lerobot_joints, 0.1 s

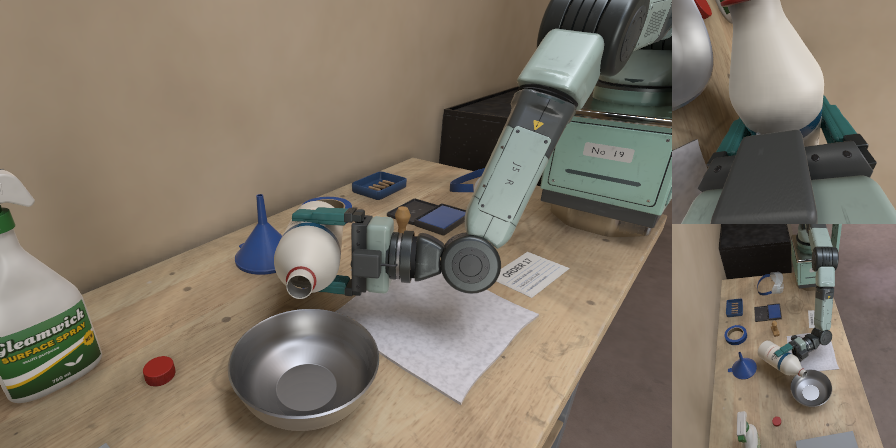R joints -89 85 -6 67 -114 69 76, 238 633 105, 87 49 -3, 10 -12 99, 87. Camera -161 981 402, 62 -65 -44, -73 -69 -2
{"j1.pos": -89.1, "j2.pos": 84.7, "j3.pos": -6.3, "j4.pos": 66.7, "j5.pos": -114.5, "j6.pos": 69.4, "j7.pos": 76.2, "grip.pos": 92}

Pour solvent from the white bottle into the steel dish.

{"j1.pos": -89.5, "j2.pos": 84.4, "j3.pos": -7.0, "j4.pos": 67.0, "j5.pos": -114.1, "j6.pos": 69.6, "j7.pos": 72.6, "grip.pos": 82}
